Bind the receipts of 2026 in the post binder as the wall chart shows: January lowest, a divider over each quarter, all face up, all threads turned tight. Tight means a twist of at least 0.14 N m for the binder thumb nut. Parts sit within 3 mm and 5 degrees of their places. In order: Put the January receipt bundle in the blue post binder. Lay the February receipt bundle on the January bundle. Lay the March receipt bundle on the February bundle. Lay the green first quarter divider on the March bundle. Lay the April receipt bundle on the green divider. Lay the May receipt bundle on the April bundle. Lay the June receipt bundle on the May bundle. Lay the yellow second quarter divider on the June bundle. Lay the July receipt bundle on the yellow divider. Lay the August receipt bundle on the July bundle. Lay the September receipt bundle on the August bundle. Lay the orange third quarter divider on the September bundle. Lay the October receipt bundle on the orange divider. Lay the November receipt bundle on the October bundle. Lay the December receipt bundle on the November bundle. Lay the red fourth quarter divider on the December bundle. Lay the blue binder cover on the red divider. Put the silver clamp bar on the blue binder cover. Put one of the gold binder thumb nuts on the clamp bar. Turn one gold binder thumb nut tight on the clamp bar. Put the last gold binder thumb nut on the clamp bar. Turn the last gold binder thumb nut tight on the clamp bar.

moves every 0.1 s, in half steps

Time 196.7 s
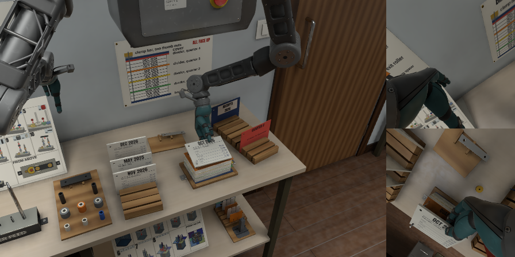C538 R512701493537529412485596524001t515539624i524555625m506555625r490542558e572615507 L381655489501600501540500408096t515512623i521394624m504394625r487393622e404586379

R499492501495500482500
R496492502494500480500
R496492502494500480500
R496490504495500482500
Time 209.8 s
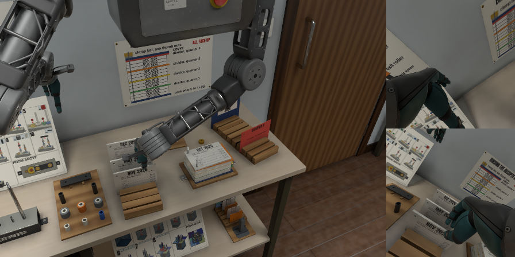C538 R454695456493599511468487594013t515532624i524561625m506561625r490541566e536620477 L381655489501600500540500408096t515512623i521394624m504394625r487393622e404586379

hold
hold
R499504501500502500500
R494510503503502500500e497496483
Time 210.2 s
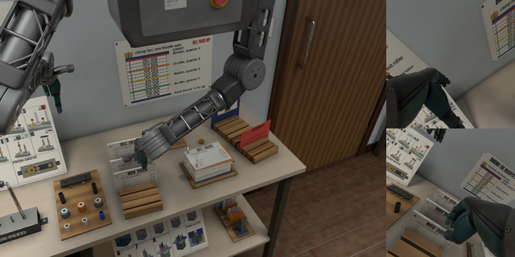C538 R454696456493599511468487594013t515532624i524561625m506561625r490541566e536620477 L382655489501600501540500408096t515512623i521394624m504394625r487393622e404586379

R494520500e498494473
R499528499e501494470
R500526500e499494477
R500520500e498496482
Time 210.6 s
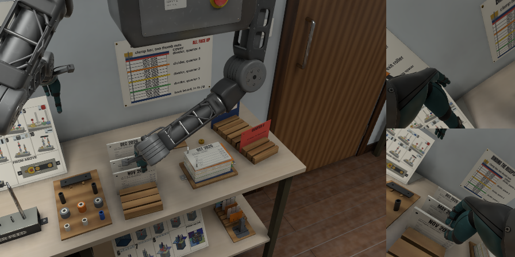C538 R454700456493599512469486594013t515532624i524561625m506561625r490541566e535619472 L382655489501600501540500408096t515512623i521394624m504394625r487393622e404586379

R500512497
R501508499
R500504500
hold
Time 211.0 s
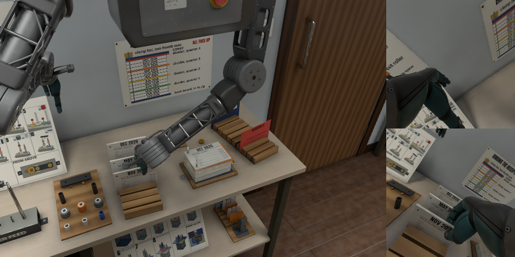C538 R454703456493599512469486594013t515532624i524561625m506561625r490541566e535619471 L382655489501600501540500408096t515512623i521394624m504394625r487393622e404586379

hold
Rt500505500i500495500m500495500
hold
Rt500505500i500495500m500495500
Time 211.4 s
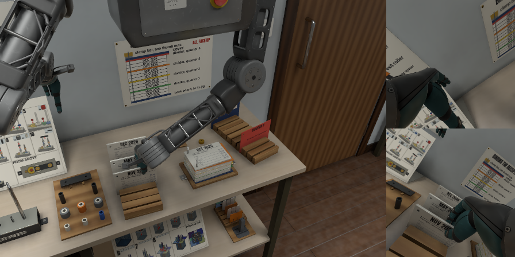C538 R454703456493599512469486594006t515536624i524557626m506557625r490541566e535619471 L382655489501600501540500408096t515512623i521394624m504394625r487393622e404586379

Rt500504500i500494500m500495500
Rt500499500i500494500m500495500
Rt501505499i499497499m500498499
Rt502514495i498495497m499495497r500500498
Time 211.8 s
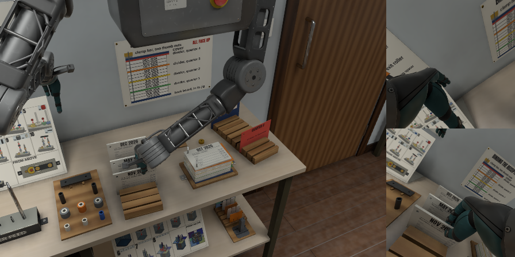C538 R454703456493599512469486594003t515536625i524554626m507554626r490541566e535619471 L382655489501600501540500408096t515512623i521394624m504394625r487393622e404586379

Rt503523491i497492496m499493495r500500497
Rt503523490i497490495m499491494
Ri497489495m499489494r500500497
Ri498488495r500500497
hold
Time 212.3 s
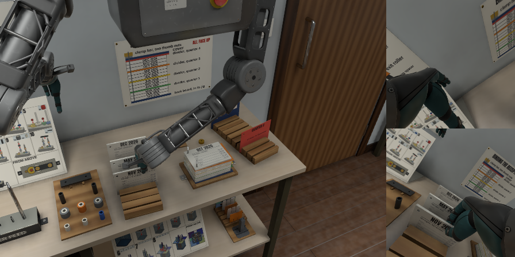C538 R454703456493599512469486594000t515539624i523555625m506555625r490541562e535619471 L382655489501600501540500408096t515512623i521394624m504394625r487393622e404586379

Rm500489495r500500497
hold
R500488500
R500468500t502521491r500501498
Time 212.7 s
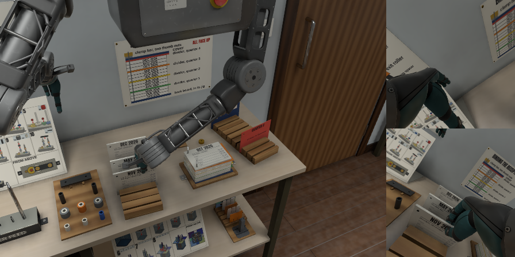C538 R454702456493599512469486594000t515539624i524554625m507555625r490541559e535619471 L381655489501600501540500408096t515512623i521394624m504394625r487393622e404586379

R500438500e538498489
R500408500e548496485
R501388499r500501499e545496490
R501382501e535500498
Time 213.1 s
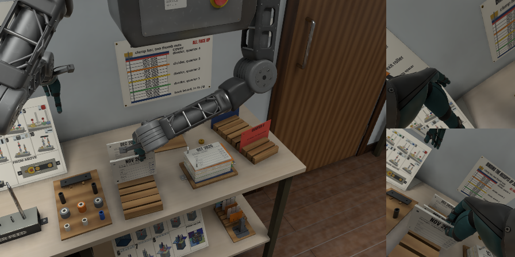C538 R454688456493599512469487594000t515539624i524554625m507555625r490542557e543619469 L382655489501600500540500408096t515512623i521394624m504394625r487393622e404585379

R510406510494502497500
R529446522480502492500
R545480534470500485500
R553496543466500484500
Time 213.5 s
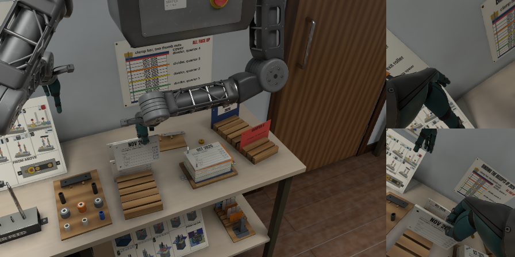C538 R459672460498600500469500595000t515539624i524554625m507555625r490542556e553619471 L382655489501600501540500408096t515512623i521394624m504394625r487393622e404586379

R553502543463500484500
R553506543463502484500e550496531
R555506541463502484500e545494531
R555506541463502484500e540494530
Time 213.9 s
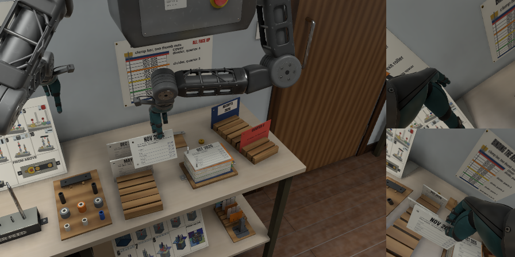C538 R471673467509596474471528592000t515539624i524554625m507555625r490542556e563618477 L382655489501600501540500408096t515512623i521394624m504394625r487393622e404585379

R555506541463500484500
R552508541463500484500
R550512540461500483500
R550516540463502481500
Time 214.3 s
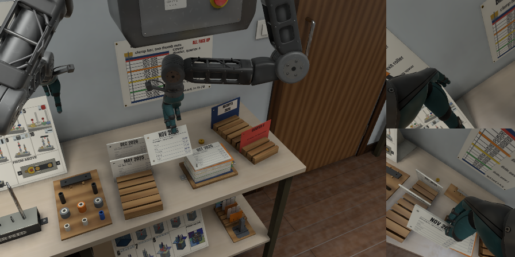C538 R482674474519584449476554581000t515539624i524554625m507555625r490542556e570616482 L382655489501600501540500408096t515512623i521394624m504394625r487393622e404586379

R549518538463502481500
R546520536464502482500e511498541
R545524534463502484500e507500545
R543528536461500483500
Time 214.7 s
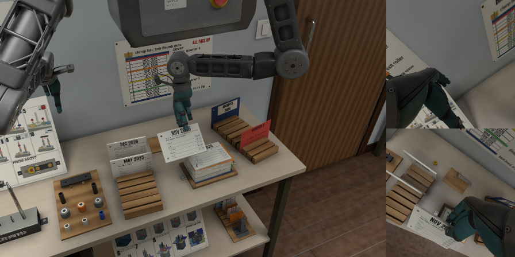C538 R491677480527568432484573567000t515539624i524554625m507555625r490542556e573616489 L381655489501600501540500408096t515512623i521394624m504394625r487393622e404585379

R543530533461500483500
R542532532463502481500
R542532532463502481500
R540534530463502481500
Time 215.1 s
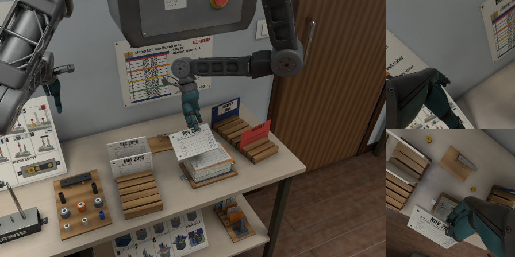C538 R501683487534540415497591542000t515539624i524554625m507554625r490542556e571617494 L382655489501600501540500408096t515512623i521394624m504394625r487393622e404586379

R540536530464500482500
R539538529464500482500
R535542525467502485500
R527550521476502488500
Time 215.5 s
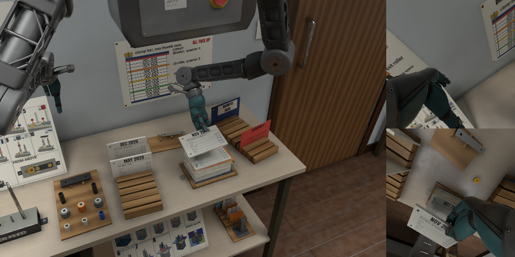C538 R508690492536513408508598517000t515539624i524554625m507554625r490542556e564619500 L382655489501600501540500408096t515512623i521394624m504394625r487393622e404586379

R520544514484500493500
R510524507
hold
hold
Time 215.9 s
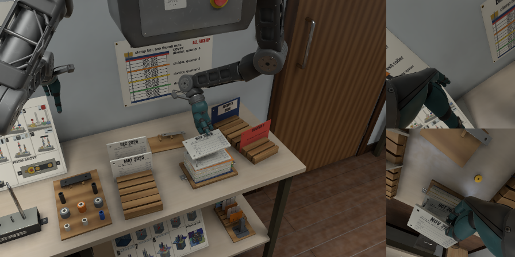C538 R511695494536505407511599510000t515539624i524554625m507554625r490542556e560619502 L382655489501600501540500408096t515512623i521394624m504394625r487393622e404586379

R503504500506496494500
R506506503510494490500
R504506501508494491500
hold
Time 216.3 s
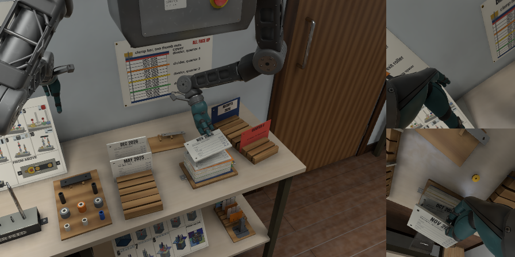C538 R512696494539508408516598515000t515539624i524554625m507554625r490542556e560620503 L381655489501600501540500408096t515512623i521394624m504394625r487393622e404586379

hold
hold
R499498499499500499500
R500496497
R499498499
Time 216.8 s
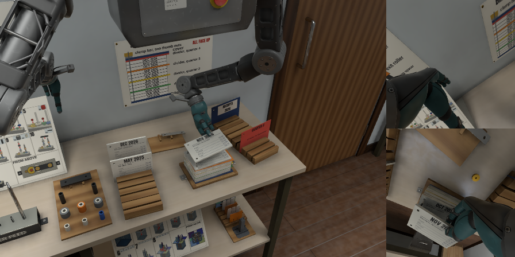C538 R512696494540507409516598515000t515539624i524554625m507554625r490542556e559620503 L382655489501600501540500408096t515512623i521394624m504394625r487393622e404586379

R500502500
R500508500
R500512500
R500516500
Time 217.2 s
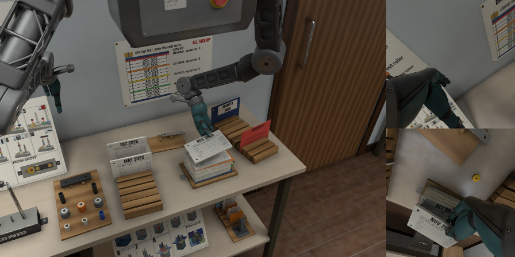C538 R512697494540507408517598515000t515539624i524554625m507555625r490542556e559620503 L382655489501600501540500408096t515512623i521394624m504394625r487393622e404586379

R499516501t503521491r500501499
R499512501
hold
hold
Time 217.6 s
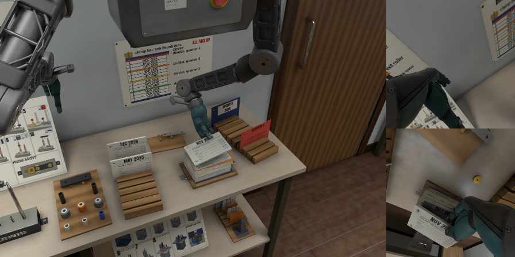C538 R512699494540507408516598515000t515539624i524554625m507554625r490543555e557620503 L382655489501600501540500408096t515512623i521394624m504394625r487393622e404586379

hold
R500502500500500497500
R500502500501500496500t502516494i497491497m499492496
R500502500t501506499i499497499m499497499
R500502500501500499500t500499500i500501500m500501500
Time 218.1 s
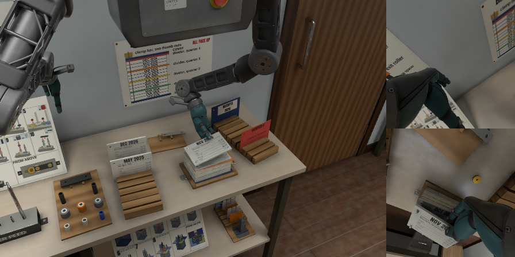C538 R512700494540507408518597515001t515539624i524554626m507554625r490543555e556620503 L381655489501600501540500408096t515512623i521394624m504394625r487393622e404586379

Rt500497500i501503500m500503500
Rt500496500i500505500m501505500
Rt500497500
Rt500499500
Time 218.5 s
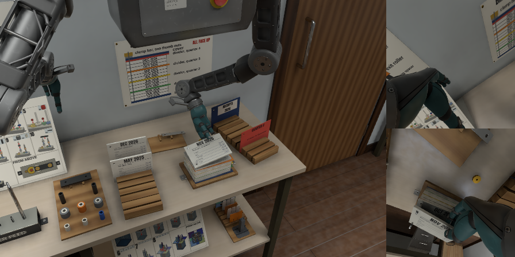C538 R512700494540507409519597516010t515534624i524559626m507560626r490543555e556620503 L382655489501600501540500408096t515512623i521394624m504394625r487393622e404586379

Rm500500499
hold
R500498500
R500498503m499499500
R497498509
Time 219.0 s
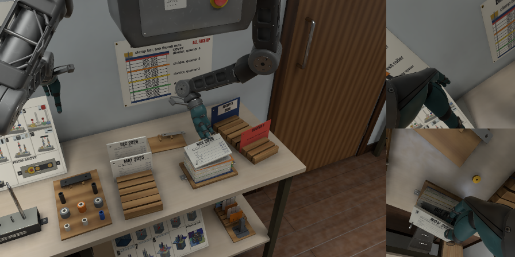C538 R512700494540507409519597515011t515534624i524560626m507560625r490543555e556620504 L382655489501600501540500408096t515512623i521394624m504394625r487393622e404586379

R493500516
R489500523
R488498527
R485486533m500499499
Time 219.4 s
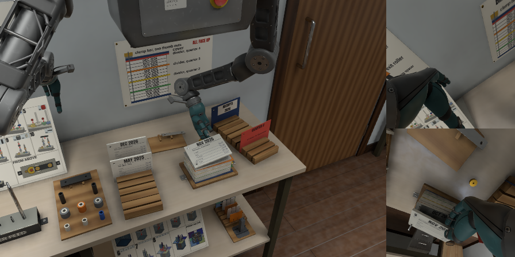C538 R510700498540507409518597515011t515534624i524560626m507560625r490543555e554620506 L382655489501600501540500408096t515512623i521394624m504394625r487393622e404586379

R485476533
R491480521i500501500m500501500r500498504
Rt500499500r500497506
R500498500r500498507
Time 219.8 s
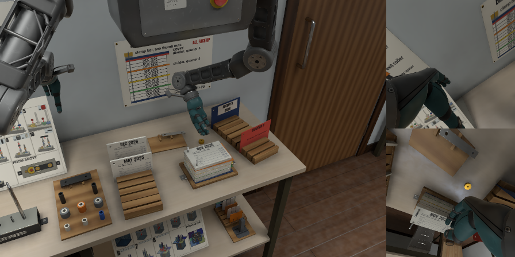C538 R508696503540507409518597516011t515534624i524560626m507560625r490541559e553620508 L382655489501600501540500408096t515512623i521394624m504394625r487393622e404586379

Rr500499506
Rr500500504
R500492500507498504500r500500503
R499480501520498511500
